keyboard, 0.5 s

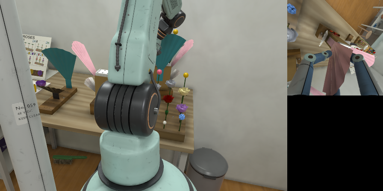R -17 317 904, -57 82 4, -80 -57 17, 16, tips 0 -18 147, 13 8 146, -12 8 146. Base. Camera 570, 3 47 88, 100 -7 0

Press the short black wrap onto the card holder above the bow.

> a2 r1 z5 thumb 0 1 1 index 1 0 1 middle 2 -1 1
